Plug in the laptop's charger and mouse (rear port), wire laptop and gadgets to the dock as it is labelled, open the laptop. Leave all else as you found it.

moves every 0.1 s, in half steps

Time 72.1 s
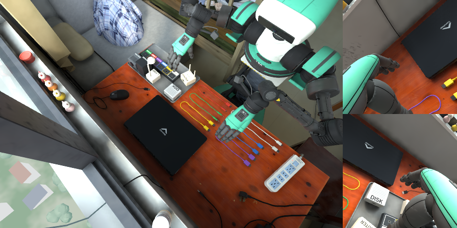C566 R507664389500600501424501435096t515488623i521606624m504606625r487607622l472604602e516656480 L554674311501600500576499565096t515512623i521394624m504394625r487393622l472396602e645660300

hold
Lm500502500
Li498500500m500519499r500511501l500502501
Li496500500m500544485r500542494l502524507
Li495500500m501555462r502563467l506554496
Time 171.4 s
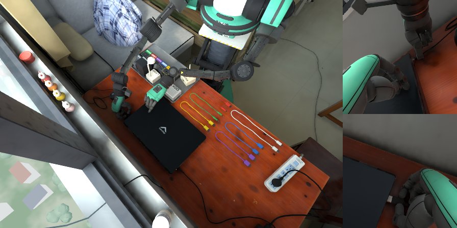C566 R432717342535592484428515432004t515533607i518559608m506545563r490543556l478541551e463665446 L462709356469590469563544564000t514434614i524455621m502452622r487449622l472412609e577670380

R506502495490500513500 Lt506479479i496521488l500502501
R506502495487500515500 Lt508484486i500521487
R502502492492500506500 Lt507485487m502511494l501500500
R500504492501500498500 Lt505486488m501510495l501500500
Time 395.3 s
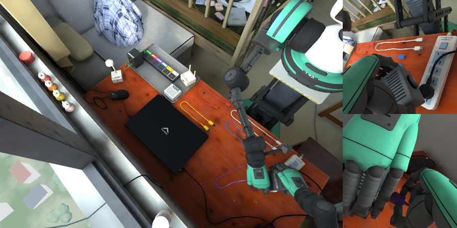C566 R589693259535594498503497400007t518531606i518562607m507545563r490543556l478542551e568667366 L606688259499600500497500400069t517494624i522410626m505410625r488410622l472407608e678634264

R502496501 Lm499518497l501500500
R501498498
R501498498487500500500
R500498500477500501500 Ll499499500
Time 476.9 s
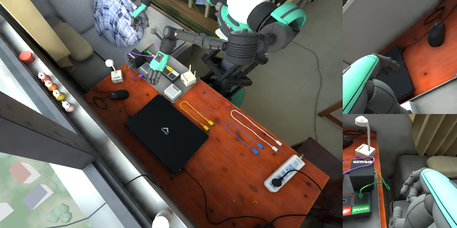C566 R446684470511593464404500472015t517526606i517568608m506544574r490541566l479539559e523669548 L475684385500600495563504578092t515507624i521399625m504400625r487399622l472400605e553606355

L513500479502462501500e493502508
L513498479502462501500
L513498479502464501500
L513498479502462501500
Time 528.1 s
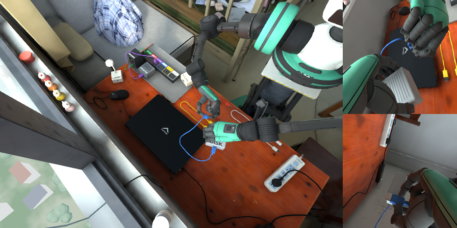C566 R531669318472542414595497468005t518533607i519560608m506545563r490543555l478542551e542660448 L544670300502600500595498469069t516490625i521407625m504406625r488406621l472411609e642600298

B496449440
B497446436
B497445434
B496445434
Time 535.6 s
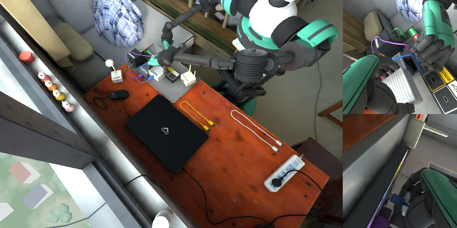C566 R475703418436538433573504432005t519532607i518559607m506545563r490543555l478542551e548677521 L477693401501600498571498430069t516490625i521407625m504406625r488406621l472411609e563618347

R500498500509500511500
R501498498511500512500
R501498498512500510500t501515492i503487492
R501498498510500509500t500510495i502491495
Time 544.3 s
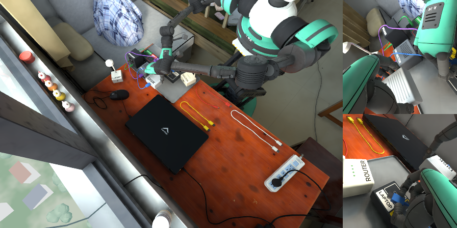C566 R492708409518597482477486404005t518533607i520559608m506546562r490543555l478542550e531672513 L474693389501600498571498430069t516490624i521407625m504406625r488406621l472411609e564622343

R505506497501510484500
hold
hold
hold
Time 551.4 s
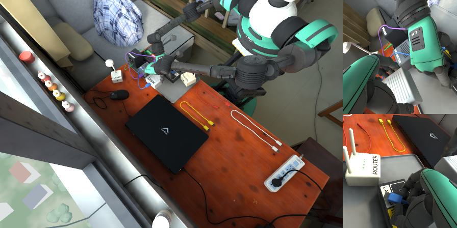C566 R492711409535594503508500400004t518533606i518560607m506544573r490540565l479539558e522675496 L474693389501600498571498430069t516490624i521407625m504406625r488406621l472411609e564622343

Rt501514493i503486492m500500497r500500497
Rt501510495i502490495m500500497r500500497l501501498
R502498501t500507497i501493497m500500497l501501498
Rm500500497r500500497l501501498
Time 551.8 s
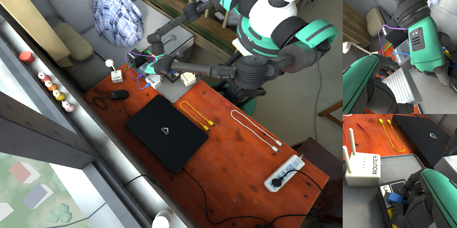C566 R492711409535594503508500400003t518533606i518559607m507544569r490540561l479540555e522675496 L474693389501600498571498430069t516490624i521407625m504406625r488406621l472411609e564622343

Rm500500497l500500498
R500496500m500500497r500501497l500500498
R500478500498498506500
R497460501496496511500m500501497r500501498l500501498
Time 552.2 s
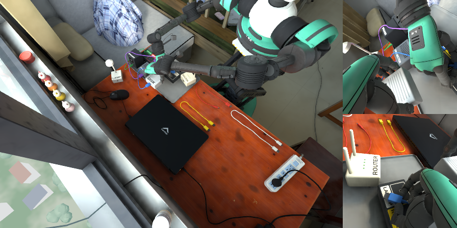C566 R492709409533594503509500400004t517533606i518559608m507544565r490541558l479540553e522674497 L473693388501600498571498430069t516490624i521407625m504406625r488406621l472411609e564622343

R494460505492492520500
R491470508487488527500
R491480510484486531500r499501499l500501499
R491484510484486531500
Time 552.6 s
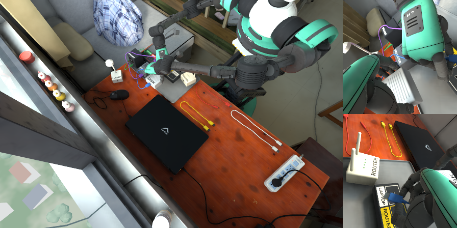C566 R489703410516599496517493402004t517533606i518559608m507545563r490541557l478541551e522672501 L474693389501600498571498430069t516490624i521407625m504406625r488406621l472411609e564622343

R491488510486486531500
R491488510486488531500
R491490510485488533500
R490490512485486533500
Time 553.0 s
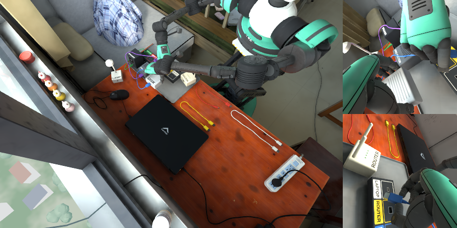C566 R486701411494599486528488405004t517533606i518559608m507545563r490542556l478542551e526671508 L474693388501600498571498430069t516490624i521407625m504406625r488406621l472411609e564622342

R490490512484486531500
R491490510484488531500
R491492510486488531500
R491492510485486533500
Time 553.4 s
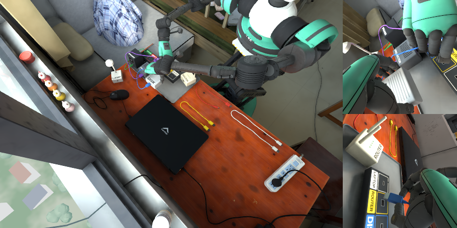C566 R483698413473593473540485410004t517533606i518559608m507545563r490542556l478542551e530670514 L474693389501600498571498430069t516490624i521407625m504406625r488406621l472411609e564622342

R489494509485486533500
R488496511486486531500 Lt505441476m499520497
R488496511484486531500
R489496509484488531500
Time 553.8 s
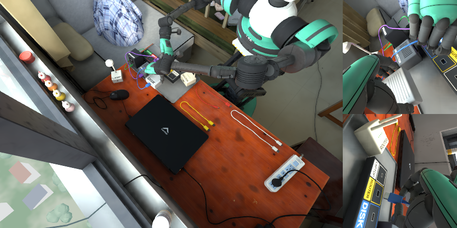C566 R480697415457580459553486416004t517533606i518559608m507545563r490542556l478542551e535670519 L474693389501600498571498430069t516490624i521407625m503406625r488406621l472411609e564622342

R489498509485488533500
R489498509485486533500
R489498509486486531500e529516507
R488500511484488531500e529520501
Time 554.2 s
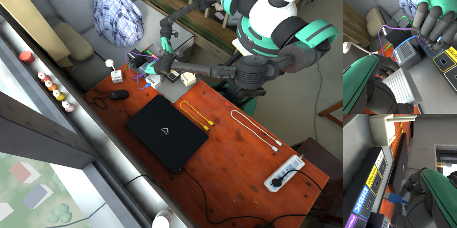C566 R477696416444563446563490423004t517533606i518559608m507545563r490542556l478542551e541673520 L474693389501600498571498430069t516490624i521407625m503406625r487406621l472411609e564622342

R488506511484488533500
R489514509486488531500
R492524506490490524500
R495530503496494513500
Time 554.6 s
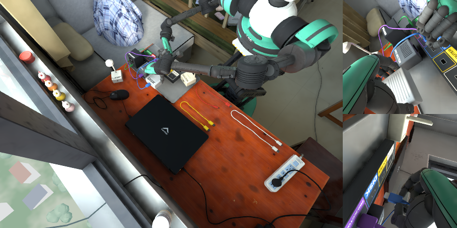C566 R474698417438545436570496429004t517533606i518559608m507545563r490542556l478542551e548680518 L474693389501600498571498430069t516490624i521407625m503406625r487406621l472411609e564622343

R498524499498496506500
hold
hold
hold
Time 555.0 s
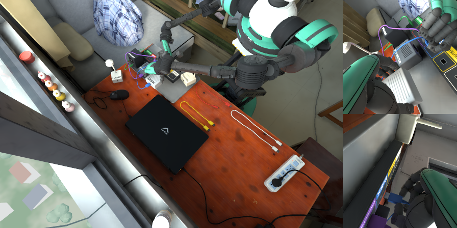C566 R474701417438543434572497430004t517533606i518559608m507545563r490542556l478542551e549682517 L474693389501600498571498430069t516490624i521407625m503406625r487406621l472411609e564622343

R501500503498500499500
R503500505496496499500
R502502507497494497500 Lt504441476m501519498r501510501
R501502503
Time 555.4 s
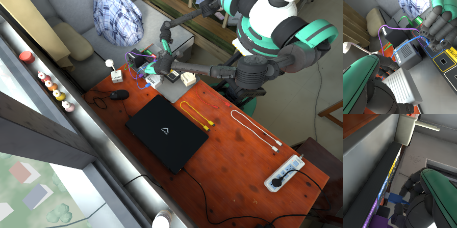C566 R474701418440542432573495432004t517533606i518559608m507545563r490542556l478542551e549682516 L474693389501600498571498430069t515490624i521407625m504406625r488406622l472411609e564622343

R500502500498498499500
R502502501
R502502501
R502504501 Lr501509500
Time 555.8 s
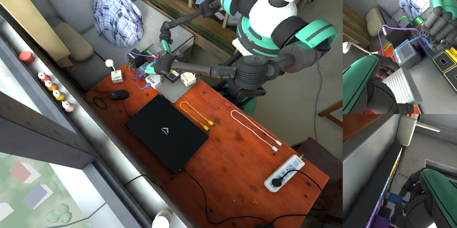C566 R474702418441542431574495433004t517533606i518559608m507545563r490542556l478542551e549683516 L474693389501600498571498430069t515490624i521407625m504406625r488406622l472411609e564622343

hold
R500502500
R500504500
R500504500500498500500
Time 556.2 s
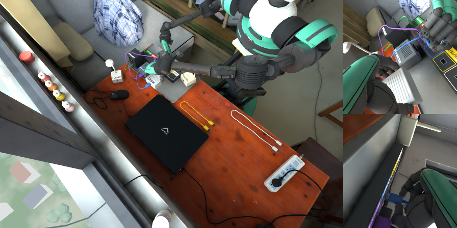C566 R474703418441542431574494433004t517533606i518559608m507545563r490542556l478542551e549683516 L474693389501600498571498430069t515490624i521407625m504406625r488406622l472411609e564622343

R502504501500496500500t502508496i502490495r500501499
R499504502500496500500t502510495i502489494
R499504502500500500500t503512494i503487493
R497506501500506500500t503513493i503486491
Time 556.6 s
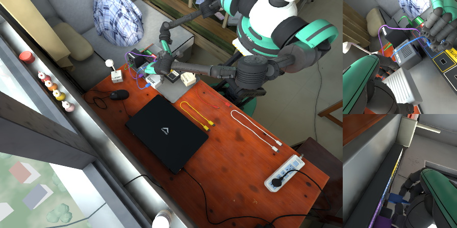C566 R474703418441542430575494434004t517533606i521560608m507545563r490543556l478542551e549683515 L474693388501600498571498430069t515490624i521407625m504406625r488406622l472411609e564622343

R500506500502508501500t503515492i503484490
hold
R500506500500500500500
R499506502500496500500
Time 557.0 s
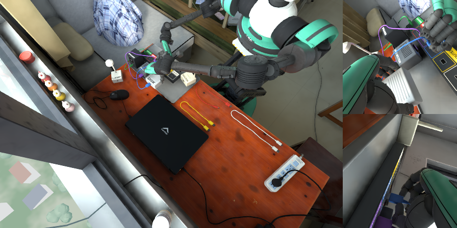C566 R474703418440542432573495432004t516534606i518559608m507545563r490543556l478542551e550683516 L474693389501600498571498430069t515490624i521407625m504406625r488406622l472411609e564622343

R499506502500496500500
hold
hold
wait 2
R499506502500498500500t506524485i506477482r500500501
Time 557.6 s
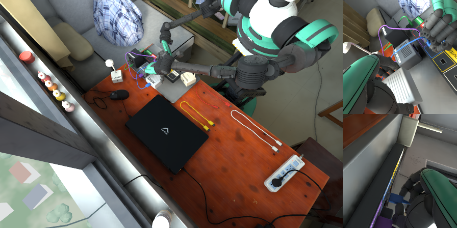C566 R474703418440542431574495433004t516534606i518560608m507545563r490543556l478542551e550683515 L474693389501600498571498430069t515490624i521407625m504406625r488406622l472411609e564622343

R500506500502498501500t507528481i507473478
R500506500503498503500t507529480i508472477
R500506500503496503500t507529479i507473478r500501499
R500508500
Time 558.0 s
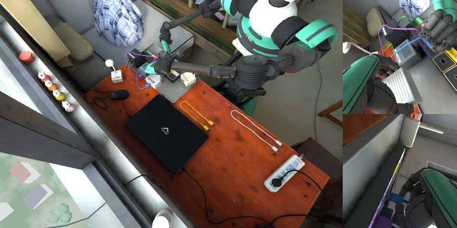C566 R474703418441542431575498434003t517535606i518559607m507545563r490543556l478542551e549683516 L474693389501600498571498430069t515490624i521407625m504406625r488406622l472411609e564622343

R500508500502496501500
R502510501504498501500
R503510499503504503500
R503510499503508503500
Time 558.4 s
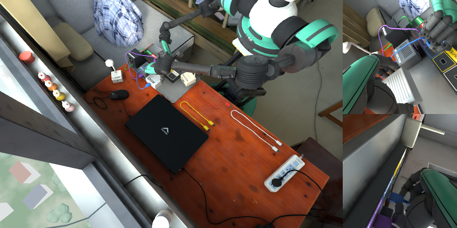C566 R474703418440542432575500434002t517535606i518559607m507545563r490543556l478542551e548682516 L474693389501600498571498430069t515490624i521407625m504406625r488406622l472411609e564622343

R502510501502508501500
hold
R502512501502496501500
R504512501502494501500
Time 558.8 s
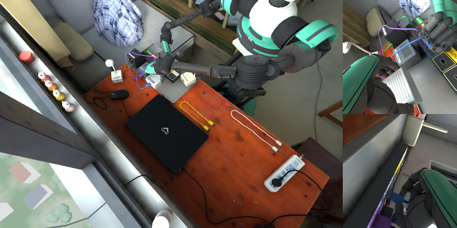C566 R474703418438542434573501432002t517535606i518559607m507545563r490543556l478542551e549682516 L474693389501600498571498430069t515490624i521407625m504406625r488406622l472411609e564622343

R502512501
R502512501501498498500
hold
hold
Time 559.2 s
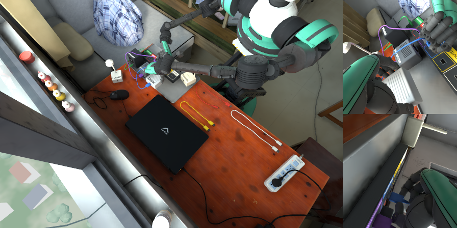C566 R474703418439542433574501433002t517535606i518559607m507545563r490543556l478542551e548682516 L474693389501600498571498430069t515490624i521407625m504406625r488406622l472411609e564622343

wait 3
R502512501500502500500
R502512501500504500500
R501512503501504498500
R502512501501504498500e505496506
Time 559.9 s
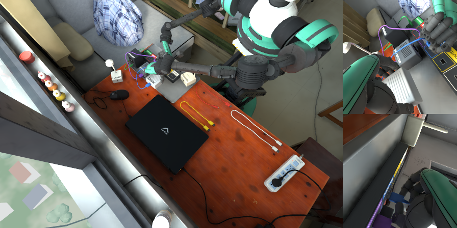C566 R474703418437541434573502432002t517535606i518559607m507545563r490543556l478542551e549682516 L474693389501600498571498430069t515490624i521407625m504406625r488406622l472411609e564622343

R502512501500504500500
R502512501500504500500
R502510501501506498500
hold
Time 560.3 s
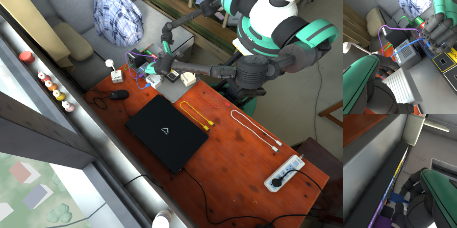C566 R474704418435542436571501429002t517535606i518559607m507545563r490543556l478542551e550681517 L474693389501600498571498430069t515490624i521407625m504406625r488406622l472411609e564622343

R502510501502504501500
hold
R499510502500498500500
R499510502501494498500
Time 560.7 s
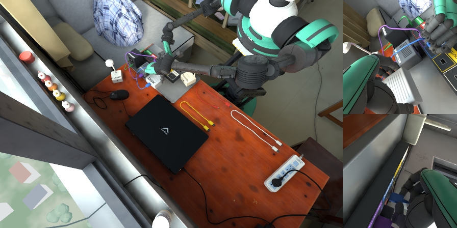C566 R474704418434542437570502428002t517535606i518559607m507545563r490543556l478542551e550681518 L474693389501600498571498430069t515490624i521407625m504406625r488406622l472411609e564622343

R500510500501494498500
hold
hold
Lt503441476r500509500
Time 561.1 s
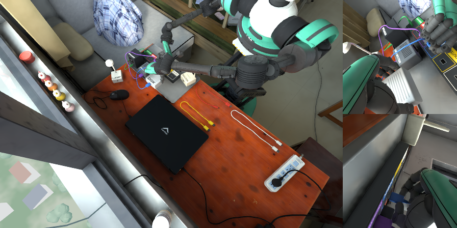C566 R474704418436542436571502430002t517535606i518559607m507545563r490543556l478542551e549681517 L474693389501600498571498430069t515490624i521407625m504406625r488406622l472411609e564622343

hold
hold
R501506503t503516491i503484491
R501502503t500499500i500499500
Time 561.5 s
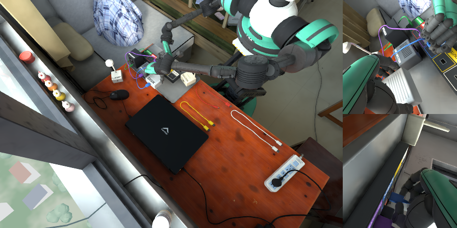C566 R474704418436542436571502430002t517535606i518559607m507545563r490543556l478542551e549681517 L474693389501600498571498430069t514490624i521407625m504406625r488405622l472411609e564622343

Ri500501500
R499500502t500498500
R498496499496500499500i500501499
R499490497495500496500t501498499
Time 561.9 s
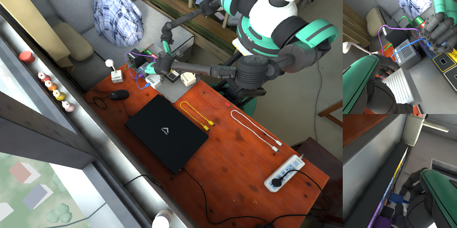C566 R474703418436542435571500430006t517532606i518562608m507545563r490543556l478542551e550681517 L474693389501600498571498430069t514490624i521407625m504406625r488405622l472411609e564622343

R499486497494500494500
R501486498494500494500t500499500
R501492498495500496500m500500501r500499501l500500501
Rm500499505r500498504l500498504
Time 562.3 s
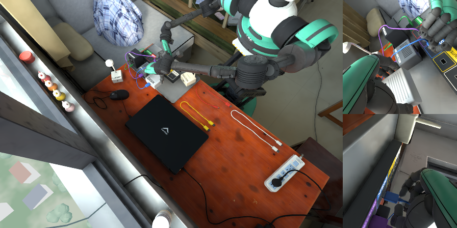C566 R474701417438542434571495430007t517531606i518562607m507545563r490543556l478542551e549682516 L474693389501600498571498430069t514490624i521407625m504406625r488405622l472411609e564622343

Rm500498507r500499503l500499503
Rm500499507r500498506l500499504
Ri500501501m500500506r500499504
Rr500500504l501498504 Lt506441476
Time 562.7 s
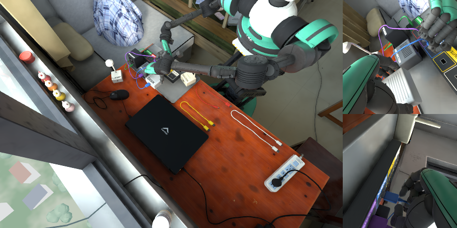C566 R474701417438542434571495430007t517531606i518562607m507543570r490541561l478541555e549682516 L474693389501600498571498430069t514490624i521407625m504406625r488405622l472411609e564622343

Rt501502500i500498500m500501503r500500504l501499504
R503498499t500505501i500495500l501499503
R503496499i500495500
Rt500503500i500495500
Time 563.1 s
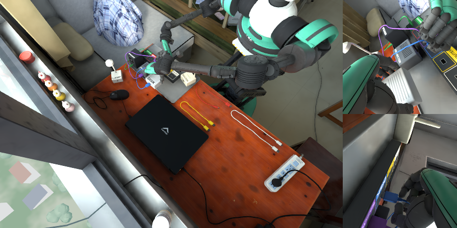C566 R474701417438542434571495430002t517535607i518559608m507544574r490541566l479539559e549682516 L474693389501600498571498430069t514490624i521407625m504406625r488406622l472411609e564622343

Rt501497500i501495500
Rt500497499i500499499
Rt501502498i501497498m500500499r500500499
Rt501507497i501495497m500500497r500500497l500500497
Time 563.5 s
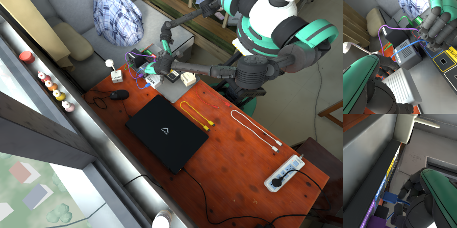C566 R474701417438542434571495430003t517532606i519556608m507544574r490541566l479539559e549682516 L474693389501600498571498430069t514490624i521407625m504406625r488406622l472411609e564622343

Rt501509496i501493496l501500497
Ri501493497m500500497r500500497
Rt501508496m500500497r500500497l501501497
Rt501510495i502492496m500500497
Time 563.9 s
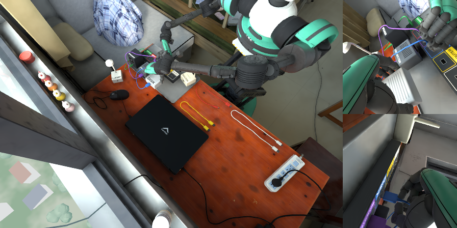C566 R474701417438542434571495430000t518534606i519555607m507544570r490540562l479539556e549682516 L474693389501600498571498430069t514490624i521407625m504406625r488406622l472411609e564622343

R502502501t502515492i503487493m500500497r500500497l500500498
R500504500t502516491i503486492m500500497r500500497l500500498
R500506500t502517491m500500497l500500498
R501508498t502517490m500500497r500501498l500501498
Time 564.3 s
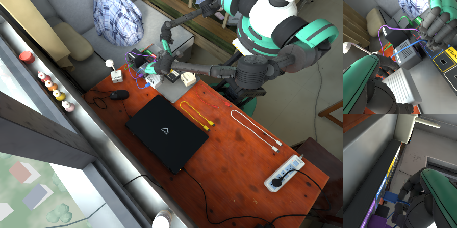C566 R474701417438542434571495430000t517534607i519554607m507544566r490540559l479540553e549682516 L474693389501600498571498430069t514490624i521407625m504406625r488406622l472411609e564622343

R501510498i503486491m500500497r500501498
R500512500m500501498l500501499
R500514500
R500516500m500501499r499501499l500501499
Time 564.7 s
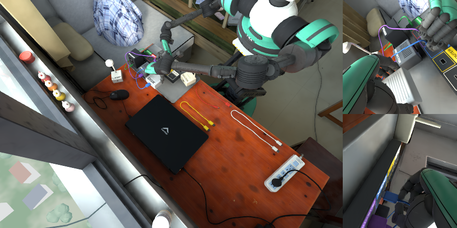C566 R474701417438542434571495430000t517535607i519554607m507545563r490541557l478541551e549682516 L474693388501600498571498430069t514490624i521407625m504406625r488406622l472411609e564622343

R500518500
R502520501
R501522503
R501524503
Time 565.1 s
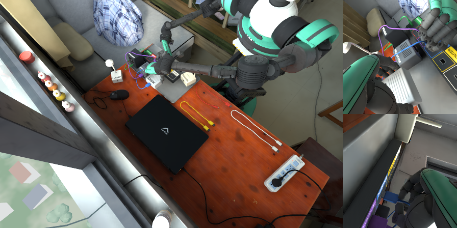C566 R473701417437541434571495430000t517535607i519554607m507545563r490542556l478542551e549683516 L474693388501600498571498430069t514490624i521407625m504406625r488406622l472411609e564622343

R499526502
R499528502 Lt507441476i499538496r500509500
hold
R497502501500500500500
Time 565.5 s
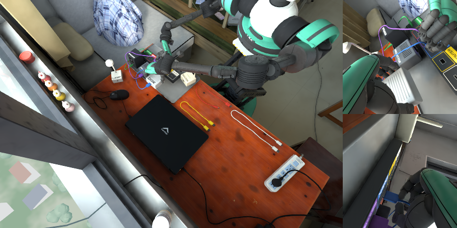C566 R473701417437541434571495430000t517535607i519554607m507545563r490542556l478542551e549683515 L474693388501600498571498430069t516490625i521407625m504406625r487406621l472411609e564622343

hold
hold
hold
R501504498
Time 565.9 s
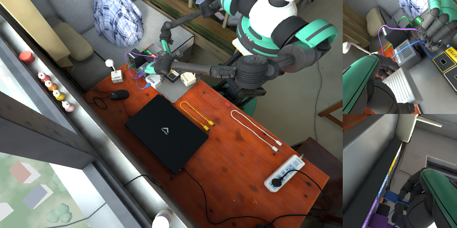C566 R473701417437541434571495430000t517535607i519554607m507545563r490542556l478542551e550683516 L474693389501600498571498430069t517490625i520406625m503406625r487406621l472411609e564622343

hold
L500500500t503441476r500509500
Rt502517490r500501500
R501502498t502514492i502490493m500499502r500501501l500500501
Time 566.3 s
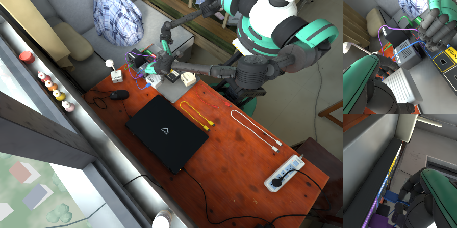C566 R473701417437541434571495430000t517535607i519554607m507545563r490542556l478542551e550683516 L474693389501600498571498430069t516490625i520407625m503406625r487406621l472411609e564622343

Rt501507496i501498497m500498507r500499504l501497503
R501500498t500500499i499506500m499500508r500498508l501498505
Rt499498500i498507501m499499509r500499505l501498507
Ri498507501r500500502
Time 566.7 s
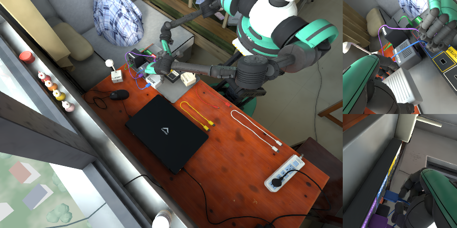C566 R473701417437541434571495430002t517534606i519559607m506544571r490541563l479539556e550683516 L474693389501600498571498430069t516490624i520407625m503406625r487406621l472411609e564622343

R501498498i499504501r500500502
Rt500499500i500501500m500500501
Ri500499500r500500502l500500501
Rr500500502
L500498500t502441476i500538496r501509500
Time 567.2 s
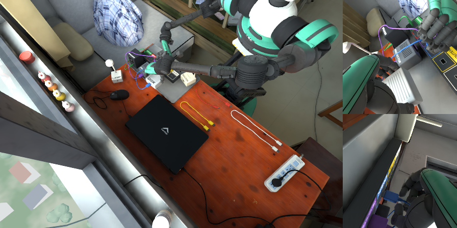C566 R473701417437541434571495430005t517532606i518562608m506543574r490541565l478539559e549683515 L474693389501600498571498430069t516490624i520407625m503406625r487406621l472411609e564622343

Rt500502500i500498500
R502498501t501505500i501495500
R502496501
Rt500503500i500495500
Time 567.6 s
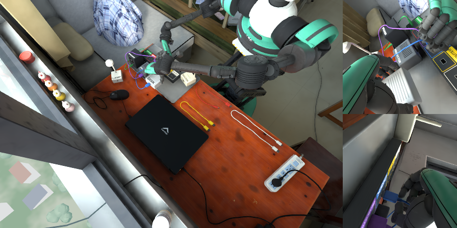C566 R473701417437541434571495430000t518536606i519558608m506543574r490541566l478539560e550683516 L474693389501600498571498430069t514490624i521407625m504406625r487406621l472411609e564622343

Ri500495500
Rt500501500i501495500
Rt500499500i500499500
R502498501t500501499i500497498
